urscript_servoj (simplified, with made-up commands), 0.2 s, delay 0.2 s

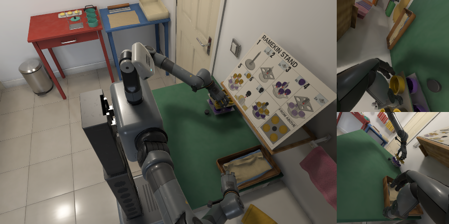R joints -25 106 -29 122 11 24 34, 377 -293 96, 21 18 -96, 39 89 25, 58, tips 17 10 124, 27 84 125, 6 84 124, -16 84 121. L joints 35 71 -55 116 55 -35 -20, 582 201 115, 40 16 -90, -35 94 1, 60, tips 16 -8 124, 27 -85 124, 6 -85 125, -16 -85 121. Torso joints 721. Base. Camera 5 -607 1148, 18 62 -77, 95 -30 -1
right: servoj([-0.4283, 1.8575, -0.5031, 2.1351, 0.1868, 0.4199, 0.5979])
right: rq_move(102)
right: set_thumb([0.017, 0.010, 0.124])
right: set_index([0.027, 0.084, 0.125])
right: set_middle([0.006, 0.084, 0.124])
right: set_ring([-0.016, 0.084, 0.121])
left: servoj([0.6031, 1.2448, -0.9638, 2.0195, 0.9684, -0.6064, -0.3501])
left: rq_move(95)
left: set_thumb([0.016, -0.008, 0.124])
left: set_index([0.027, -0.085, 0.124])
left: set_middle([0.006, -0.085, 0.125])
left: set_ring([-0.016, -0.085, 0.121])
set_torso([0.721])
set_base([0.000, 0.000, 0.0000])

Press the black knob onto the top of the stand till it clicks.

right: servoj([-0.4297, 1.8580, -0.5022, 2.1355, 0.1886, 0.4199, 0.5960])
right: rq_move(101)
left: servoj([0.6188, 1.2690, -0.9523, 2.0439, 1.0014, -0.6211, -0.3550])
left: rq_move(90)
left: set_thumb([0.016, -0.007, 0.123])
left: set_index([0.027, -0.086, 0.124])
left: set_middle([0.006, -0.086, 0.125])
left: set_ring([-0.016, -0.086, 0.121])
set_base([0.000, 0.000, 0.0001])
